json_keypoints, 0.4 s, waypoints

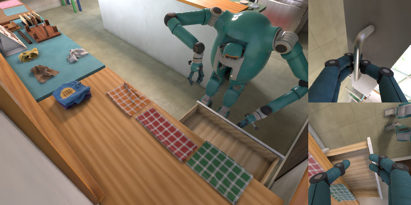R 396 -65 926, 14 18 -97, -97 24 -9, 40, tips 0 -29 146, 12 28 147, -12 28 147. L 342 283 689, 80 -39 -45, 49 1 87, 0, tips 0 -3 140, 12 -2 144, -12 -3 144. Base. Camera 1246 413 1761, -46 -48 -74, -72 70 0
{"right": {"points": [379.8, -86.7, 1042.4, 425.4, -71.9, 928.4, 367.4, -57.6, 922.8], "thumb": [0.0, -29.3, 145.7], "index": [11.5, 27.7, 146.8], "middle": [-11.5, 27.9, 146.7]}, "left": {"points": [245.9, 329.6, 742.8, 347.2, 283.1, 697.3, 337.3, 282.8, 680.0], "thumb": [0.0, -3.3, 139.7], "index": [11.5, -2.3, 143.7], "middle": [-11.5, -3.2, 144.3]}, "base": [0.0, 0.0, 0.000]}

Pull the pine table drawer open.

{"right": {"points": [379.5, -86.6, 1042.5, 425.2, -71.8, 928.5, 367.1, -57.5, 922.9], "thumb": [0.0, -28.8, 145.7], "index": [11.5, 27.8, 146.7], "middle": [-11.5, 28.0, 146.7]}, "left": {"points": [231.8, 330.2, 741.2, 332.9, 283.6, 695.1, 322.9, 283.4, 677.8], "thumb": [0.0, -19.5, 128.6], "index": [11.5, 14.1, 134.7], "middle": [-11.5, 13.1, 134.5]}, "base": [-0.1, 0.0, 0.000]}
